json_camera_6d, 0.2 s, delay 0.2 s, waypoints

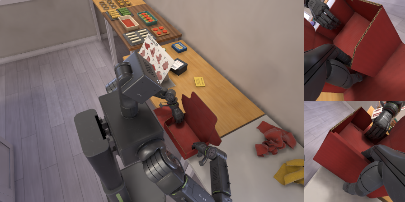R 265 308 1088, -4 60 80, -42 -74 53, 33, tips 13 17 104, 17 63 105, 3 62 105, -11 63 102, -23 66 92. L 170 141 1246, 9 60 79, -47 -68 57, 0, tips 13 -33 104, 17 -42 104, 4 -42 104, -10 -44 102, -23 -44 91. Base. Camera 1884, 1 -64 -77
{"right": {"position": [0.265, 0.308, 1.088], "rotation": [-0.909, 0.311, -0.279, -0.416, -0.739, 0.530], "gripper": 0.033, "thumb": [0.013, 0.017, 0.104], "index": [0.017, 0.063, 0.105], "middle": [0.003, 0.062, 0.105], "ring": [-0.011, 0.063, 0.102], "little": [-0.023, 0.066, 0.092]}, "left": {"position": [0.170, 0.141, 1.246], "rotation": [-0.879, 0.424, -0.218, -0.467, -0.677, 0.569], "gripper": 0.000, "thumb": [0.013, -0.033, 0.104], "index": [0.017, -0.042, 0.104], "middle": [0.004, -0.042, 0.104], "ring": [-0.010, -0.044, 0.102], "little": [-0.023, -0.044, 0.091]}, "base": [0.000, 0.000, 0.000]}

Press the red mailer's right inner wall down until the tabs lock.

{"right": {"position": [0.264, 0.263, 1.044], "rotation": [-0.908, 0.311, -0.281, -0.417, -0.740, 0.528], "gripper": 0.035, "thumb": [0.013, 0.018, 0.104], "index": [0.017, 0.061, 0.105], "middle": [0.003, 0.061, 0.105], "ring": [-0.011, 0.061, 0.102], "little": [-0.023, 0.063, 0.092]}, "left": {"position": [0.169, 0.142, 1.249], "rotation": [-0.878, 0.425, -0.222, -0.470, -0.675, 0.568], "gripper": 0.001, "thumb": [0.018, -0.060, 0.089], "index": [0.016, -0.029, 0.097], "middle": [0.004, -0.032, 0.097], "ring": [-0.010, -0.041, 0.101], "little": [-0.023, -0.043, 0.090]}, "base": [0.000, 0.000, 0.000]}
